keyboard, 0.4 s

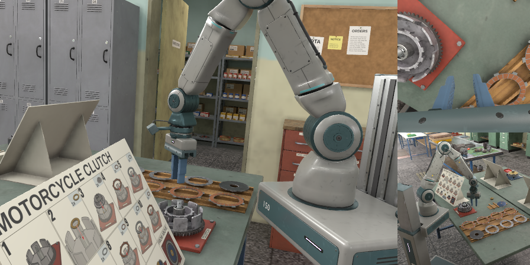R -37 304 956, 0 100 0, -50 0 86, 29. Base. Camera 415, 1 17 98, 100 -8 0

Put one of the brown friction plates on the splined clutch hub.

> a8 f17 w63 q16
